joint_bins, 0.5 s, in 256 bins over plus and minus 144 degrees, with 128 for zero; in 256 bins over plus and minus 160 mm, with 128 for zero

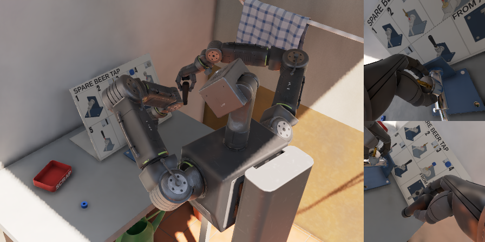R joints -49 121 55 104 108 -49 1, 534 -236 220, 0 0 -100, 79 61 0, 21, tips 13 22 105, 20 56 106, 5 55 105, -8 35 50, -18 34 45. L joints 121 -1 -123 98 86 -75 125, 505 -27 123, 0 0 -100, -87 -50 0, 40, tips 12 -12 105, 21 -64 106, 6 -64 106, -9 -35 47, -18 -35 43. Torso joints 694. Base. Camera -521 727 1130, 59 -54 -60, -63 -77 6

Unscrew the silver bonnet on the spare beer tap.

128 128 128 128 128 128 128 18 128 131 127 128 126 127 128 126 128 128 128 127 128 128 127 122 145 131 133 122 154 75 131 128 127 128 128 127 128 128 128 128 128 129 132 128 130 132 128 128 128 128
